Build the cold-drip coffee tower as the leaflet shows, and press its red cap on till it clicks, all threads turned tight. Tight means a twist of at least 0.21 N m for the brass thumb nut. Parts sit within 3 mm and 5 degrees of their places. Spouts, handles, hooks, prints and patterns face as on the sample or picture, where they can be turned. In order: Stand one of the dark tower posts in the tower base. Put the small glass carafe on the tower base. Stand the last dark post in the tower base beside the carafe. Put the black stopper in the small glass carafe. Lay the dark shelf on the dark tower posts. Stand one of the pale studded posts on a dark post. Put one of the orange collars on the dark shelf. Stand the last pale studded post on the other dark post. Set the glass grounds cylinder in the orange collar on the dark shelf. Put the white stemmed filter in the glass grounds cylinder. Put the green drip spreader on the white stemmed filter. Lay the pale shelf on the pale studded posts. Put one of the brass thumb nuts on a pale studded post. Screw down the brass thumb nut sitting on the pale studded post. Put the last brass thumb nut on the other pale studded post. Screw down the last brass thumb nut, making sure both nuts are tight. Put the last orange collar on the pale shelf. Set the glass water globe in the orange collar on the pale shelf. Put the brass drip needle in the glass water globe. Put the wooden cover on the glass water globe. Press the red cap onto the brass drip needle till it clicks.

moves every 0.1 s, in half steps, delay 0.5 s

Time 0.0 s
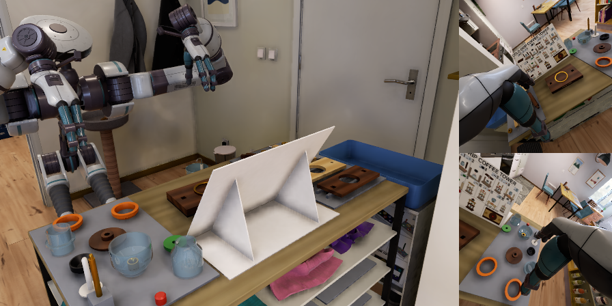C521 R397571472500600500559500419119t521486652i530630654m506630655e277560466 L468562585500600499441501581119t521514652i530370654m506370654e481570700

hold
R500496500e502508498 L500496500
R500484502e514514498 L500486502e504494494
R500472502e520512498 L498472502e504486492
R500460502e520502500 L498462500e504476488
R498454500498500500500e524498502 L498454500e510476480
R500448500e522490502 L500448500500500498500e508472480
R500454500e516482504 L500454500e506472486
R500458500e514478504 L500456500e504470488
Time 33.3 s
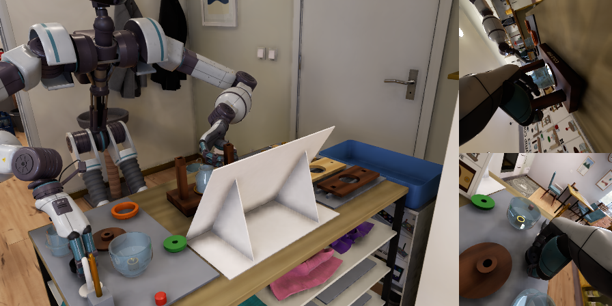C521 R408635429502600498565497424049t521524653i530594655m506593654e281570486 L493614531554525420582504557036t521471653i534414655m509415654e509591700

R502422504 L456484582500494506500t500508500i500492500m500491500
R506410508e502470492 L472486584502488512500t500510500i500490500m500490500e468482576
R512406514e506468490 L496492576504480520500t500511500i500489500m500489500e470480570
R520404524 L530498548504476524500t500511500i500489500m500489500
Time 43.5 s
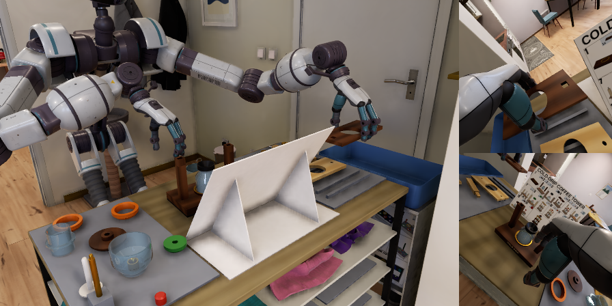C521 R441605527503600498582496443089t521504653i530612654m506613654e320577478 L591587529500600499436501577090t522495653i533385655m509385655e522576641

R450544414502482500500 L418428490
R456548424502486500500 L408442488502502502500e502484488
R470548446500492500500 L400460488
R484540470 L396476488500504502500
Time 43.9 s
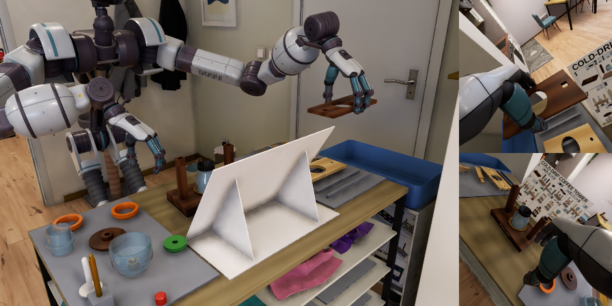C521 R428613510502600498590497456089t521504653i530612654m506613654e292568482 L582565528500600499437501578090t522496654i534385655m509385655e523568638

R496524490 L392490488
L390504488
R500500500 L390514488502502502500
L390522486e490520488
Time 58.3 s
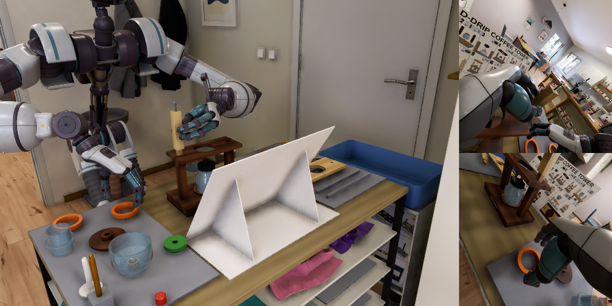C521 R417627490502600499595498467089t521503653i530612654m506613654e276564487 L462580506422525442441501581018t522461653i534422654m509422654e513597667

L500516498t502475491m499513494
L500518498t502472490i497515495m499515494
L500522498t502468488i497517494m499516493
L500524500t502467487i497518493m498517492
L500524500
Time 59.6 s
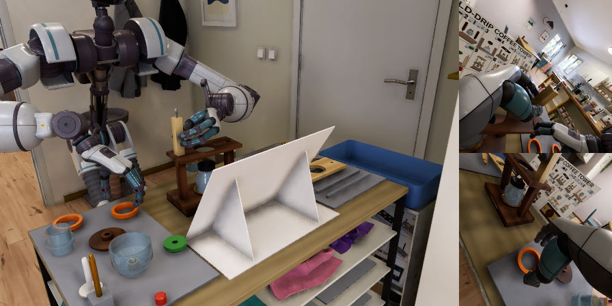C521 R416626491502600499595498467089t521503653i530612654m506613654e276564487 L462585505423524441439501580017t524460653i533422654m509423654e511600668

R502530496 L500500500500500500500t499500500i499500500m500501500
R502536498 L500498498t499501500m500500499
R500532500t500503500i500497500m500498500 Lt499501500i500499500m500500499
R500520500t500506500i500493500m500495500 Lm500499500
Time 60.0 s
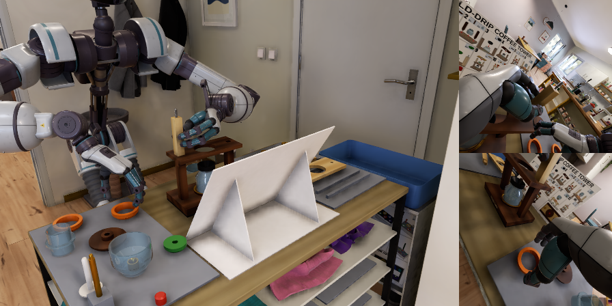C521 R416627490502600499595498467089t521503653i530612654m506613654e276564487 L462585505423525441439502579018t525460653i534422654m509422654e511600668

R500510500t500509500i500490500m500491500 Lt500502499i500497499m500497500
R500504500t500511500i500494500m500490500 Lt499507500i500494500m500493501
Rt499500500i500499500m500499500 Lt498507500i500494500m500493500
Rt500505500i500495500m500501500 Lm500496500
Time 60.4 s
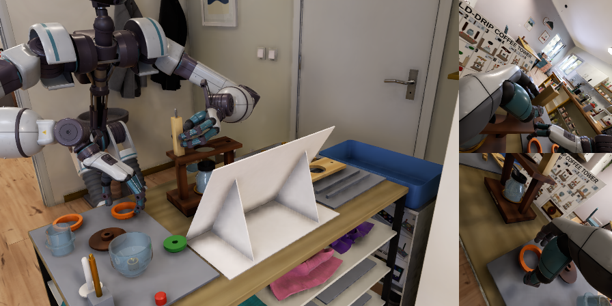C521 R417633490502600499595498468088t521504653i530612654m506612654e277567488 L462585505423525441439502579022t524463653i533421655m509421654e511600668

Rt501511500i500491500m500499500 Lt499501500i500499500
Rt502517500i499488500m500496500 Lt499500500
hold
R500500500t501517499i499486499m500495499 L502500502
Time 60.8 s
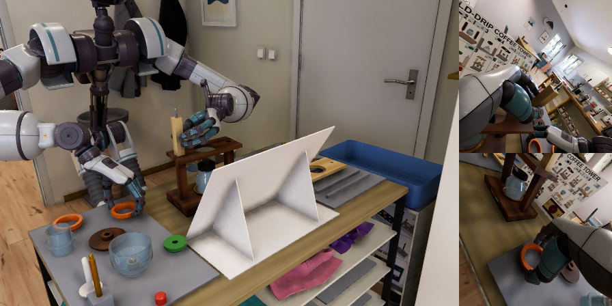C521 R417634490502600499595498468075t521510653i530606654m506604654e277567488 L462585505423525441439502579033t523469653i533415654m509415654e511600668

R500486500 L514494512
R502468500 L532488524e522460530
R502442502e500474492 L554482540e532432550
R504422506500502500500 L570482552502502496500e536414566
R508404514500508500500 L582486558506502490500e534400570
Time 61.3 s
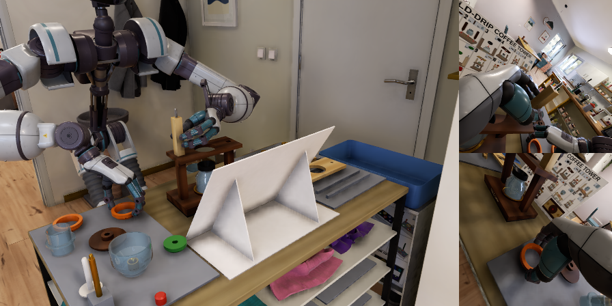C521 R417634490502600499595498467072t521512654i530605655m506604655e277567488 L462585505423525441439502579036t522470653i533414654m509414654e511600668

R514402526500512500500 L586498560510504484500e524410566
R524402540500514500500 L590504560514506478500
R532410552500516502500 L588510558516508474500
R538420564500516502500 L588510558516508474500
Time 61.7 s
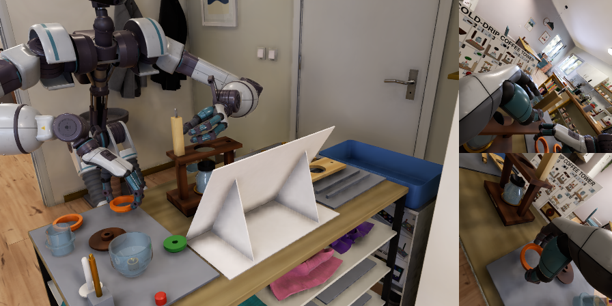C521 R417623490502600499594497467072t521511653i530604654m506604654e277563487 L472582513423526441440502580036t522470653i533414654m509414654e517588678

R544430574500516500500 L588512558516508474500
R550440578500518500500e620506464 L588512558516508472500
R558448580500518502500e638504466 L586512556516508472500e502466532
R562452580500516502500e652502474 L586514556516506474500e500464528
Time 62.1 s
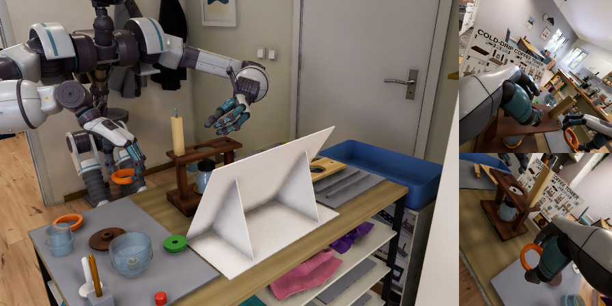C521 R421603498502600499590497457072t521511653i530604654m506604654e284560483 L490583526426542447443504582036t522470653i533414654m509414654e520572691

R566456580500516502500e660500482 L588516556516506474500e498468526
R572460570500516502500e662496492 L586520556516506472500e498476522
R582462554500516500500e656490502 L586520556516508472500e498478518
R594470522500516500500e634486508 L582526556516508472500
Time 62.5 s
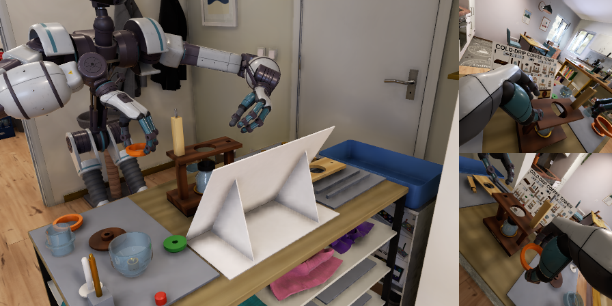C521 R431590514502600498584497446072t521511653i530604654m506604654e308562476 L509586538434561456448505585036t522470653i533414654m509414654e520566699

R602482490500516500500e602466508 L580532554516506474500
R600496462500516500500e572454506 L576540550516506474500
R594504448500516498500e552468506 L574546548516506472500
R584526446500514498500e542500510 L566562544516506472500
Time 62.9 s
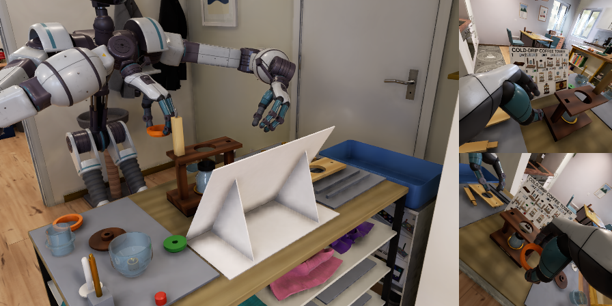C521 R446581529502600499577498436072t521511653i530604654m506604654e341561474 L528591550445577467453505588036t521470653i533414654m509414654e519560704

R572542450500512498500e534518512 L560568538516506472500
R548552468e516524508 L546582530514506478500
R520548484 L532586522510504482500
R504530494498500498500t502517499 L516572512
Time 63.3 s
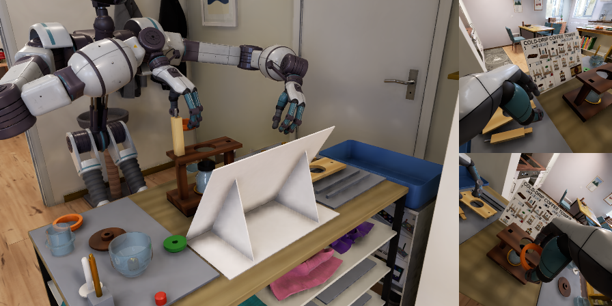C521 R465579525501600499570498429072t521511653i530604654m506604654e356555475 L543598561458588477457503590036t521470653i533414654m509414654e519558706

L504550506502500496500
R498500500 L500528502
hold
L500500498500500498500
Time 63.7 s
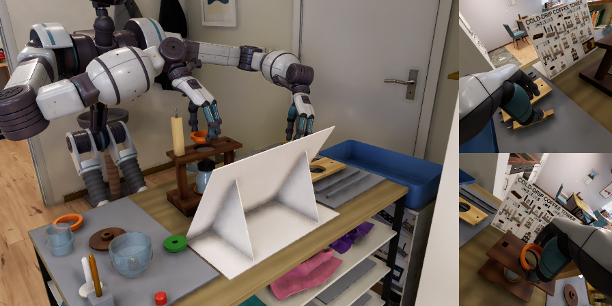C521 R478587517501600499565499424072t521511653i530604654m506604654e364557477 L555615569473595488462501592036t521470653i533414654m509414654e518559706

hold
hold
hold
R500504500
